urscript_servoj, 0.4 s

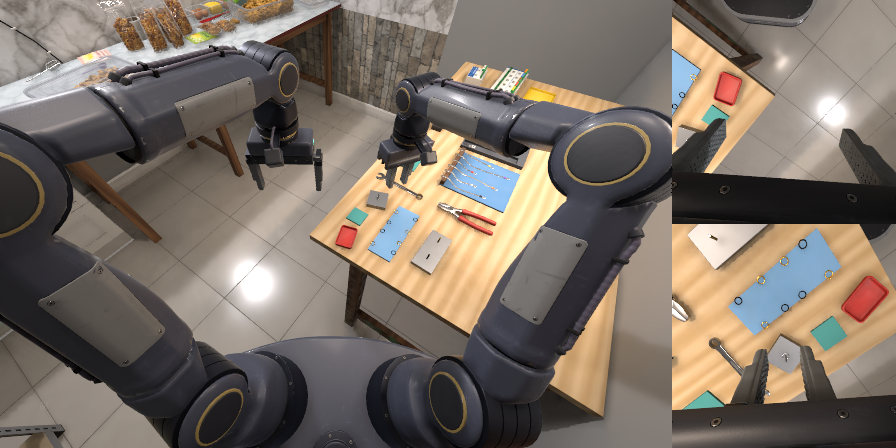R joints -3 36 17 79 -30 76 6, 527 -144 165, -1 0 -100, -38 93 0, 30. L joints -27 20 -1 89 -18 81 30, 433 106 248, 0 0 -100, 0 100 0, 110. Torso joints 457. Camera 45 1 660, 57 1 -82, 2 -100 0
servoj([-0.0546, 0.6310, 0.3015, 1.3705, -0.5256, 1.3203, 0.0980]) # right
rq_move(185) # right
servoj([-0.4630, 0.3545, -0.0123, 1.5463, -0.3147, 1.4062, 0.5299]) # left
rq_move(0) # left
set_torso([0.457])

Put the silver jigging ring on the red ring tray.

servoj([-0.0532, 0.8658, 0.3006, 1.1902, -0.5953, 1.2718, -0.0982]) # right
rq_move(186) # right
